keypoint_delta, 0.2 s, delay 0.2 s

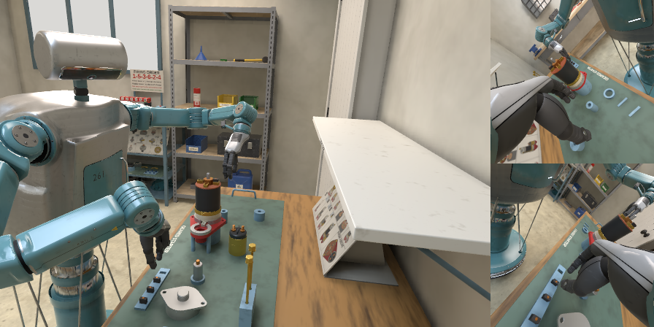R -195 452 645, 0 100 0, 16 0 99, 8, tips 15 30 124, 15 63 125, 6 44 74. L -32 354 1041, 0 100 0, 24 0 97, 71, tips 16 -4 124, 24 -90 125, 7 -90 125. Base. Camera 1327, 1 30 96, 100 -4 0

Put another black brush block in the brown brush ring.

R500540499500500495502500504t500500500i499500500m500500500 L500500500t500500500i500500500m500499500 B500500500
